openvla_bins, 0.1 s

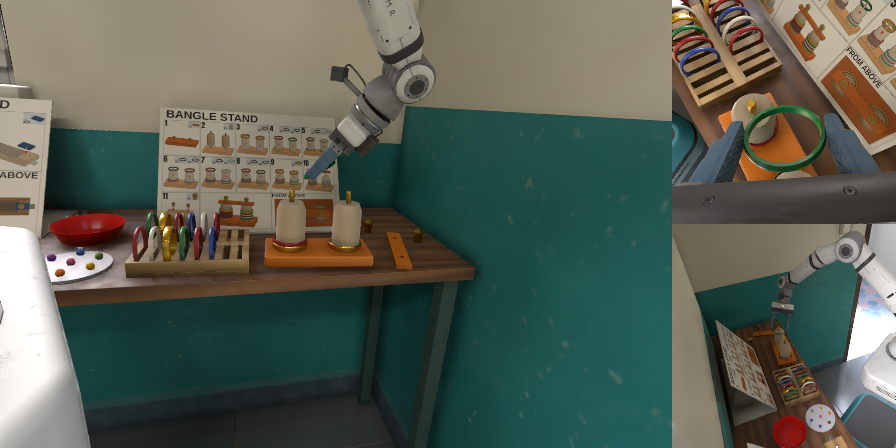R -30 -109 688, -65 58 49, 28 -41 87, 67. Base. Camera 302, 7 -95 -32

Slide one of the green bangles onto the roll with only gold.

136 130 128 130 129 142 146 128 128 128
